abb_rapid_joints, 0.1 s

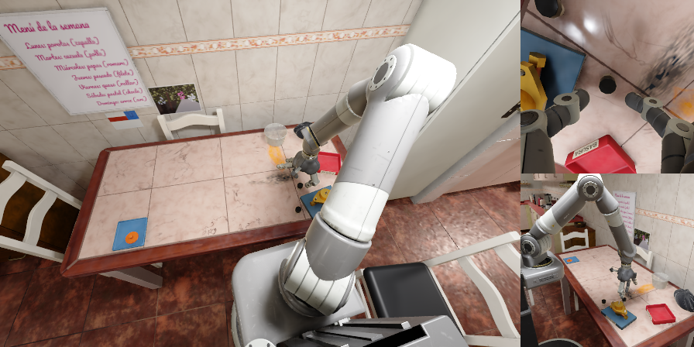R joints 47 42 26 118 -46 33 -29, 484 -197 86, 0 0 -100, 89 47 0, 45, tips 0 -35 176, 30 123 159, 0 33 178, -30 120 162. Torso joints 828. Base. Camera 11 137 902, 56 -15 -82, -27 -96 0
MoveAbsJ [47.2,41.9,25.9,117.7,-46.3,33.0,-29.2], vmax, fine, tool0;
g_MoveTo 44.9;
Set_thumb [0.0,-34.8,176.0];
Set_index [30.3,122.8,158.8];
Set_middle [0.0,33.4,178.4];
Set_ring [-30.3,119.6,161.6];
Set_torso [828.5];
Set_base [0.0,0.0,0.0];

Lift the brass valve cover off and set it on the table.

MoveAbsJ [53.0,36.2,29.8,120.3,-43.6,36.9,-31.7], vmax, fine, tool0;
g_MoveTo 57.9;
Set_thumb [0.0,-41.4,175.9];
Set_index [30.3,124.2,157.4];
Set_middle [0.0,39.4,178.3];
Set_ring [-30.3,124.7,157.5];
